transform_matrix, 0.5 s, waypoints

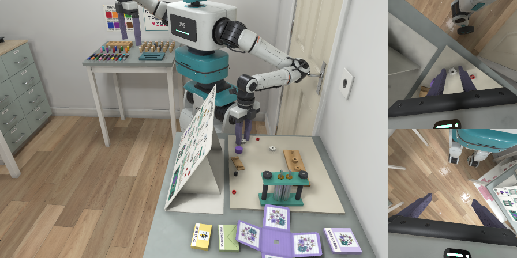R 354 -117 1167, 0 0 -100, 0 100 0, 128. L 167 438 823, 0 0 -100, -100 -4 0, 40. Base. Camera 925 1124 1539, -49 -68 -55, -80 61 -3
right matrix: -1.000 0.000 0.001 0.354 0.000 1.000 0.003 -0.117 -0.001 0.003 -1.000 1.167; gripper: 0.128
left matrix: 0.038 -0.999 -0.001 0.167 -0.999 -0.038 -0.001 0.438 0.001 0.001 -1.000 0.823; gripper: 0.040
base: 0.000 0.000 0.000

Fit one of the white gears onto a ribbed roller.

left matrix: 0.043 -0.999 -0.001 0.168 -0.999 -0.043 -0.001 0.439 0.001 0.001 -1.000 0.828; gripper: 0.022
